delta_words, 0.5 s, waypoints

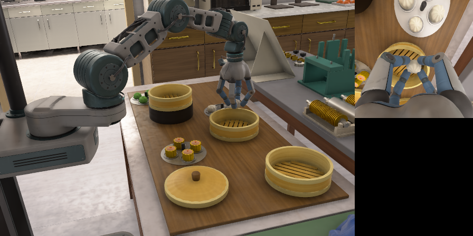R 191 487 1182, 3 100 -3, 93 -4 -35, 33, tips 0 -26 157, 25 0 157, 0 26 157, -26 0 157. Base. Camera 1306, -2 42 91, 100 5 0

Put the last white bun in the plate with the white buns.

R left 32 down 26 away 156 tipaway 2 cw 3 tipleft 1 close 15t500503499i493500497m500493497r506500497 B500500500
